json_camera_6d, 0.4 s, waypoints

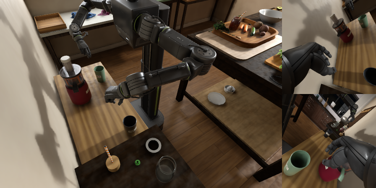R -394 -286 1136, 14 81 57, 57 41 -71, 23, tips 12 21 104, 20 57 105, 5 58 105, -8 34 56, -18 33 50. L -117 31 678, -13 63 76, 90 40 -17, 21, tips 12 -16 104, 17 -61 105, 4 -38 98, -8 -34 55, -18 -33 50. Base. Camera 887, 0 -68 -73
{"right": {"position": [-0.394, -0.286, 1.136], "rotation": [0.809, -0.424, 0.406, 0.571, 0.406, -0.713], "gripper": 0.023, "thumb": [0.012, 0.021, 0.104], "index": [0.020, 0.057, 0.105], "middle": [0.005, 0.058, 0.105], "ring": [-0.008, 0.034, 0.056], "little": [-0.018, 0.033, 0.050]}, "left": {"position": [-0.117, 0.031, 0.678], "rotation": [0.411, -0.664, 0.624, 0.902, 0.395, -0.173], "gripper": 0.021, "thumb": [0.012, -0.016, 0.104], "index": [0.017, -0.061, 0.105], "middle": [0.004, -0.038, 0.098], "ring": [-0.008, -0.034, 0.055], "little": [-0.018, -0.033, 0.050]}, "base": [0.000, 0.000, 0.000]}

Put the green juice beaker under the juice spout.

{"right": {"position": [-0.369, -0.266, 1.215], "rotation": [0.754, -0.479, 0.450, 0.632, 0.341, -0.696], "gripper": 0.024, "thumb": [0.013, 0.021, 0.104], "index": [0.020, 0.058, 0.106], "middle": [0.005, 0.058, 0.105], "ring": [-0.008, 0.034, 0.056], "little": [-0.018, 0.033, 0.050]}, "left": {"position": [-0.117, 0.032, 0.678], "rotation": [0.411, -0.664, 0.624, 0.902, 0.395, -0.173], "gripper": 0.020, "thumb": [0.012, -0.016, 0.104], "index": [0.017, -0.061, 0.105], "middle": [0.004, -0.037, 0.097], "ring": [-0.008, -0.034, 0.055], "little": [-0.018, -0.033, 0.050]}, "base": [0.000, 0.000, 0.000]}
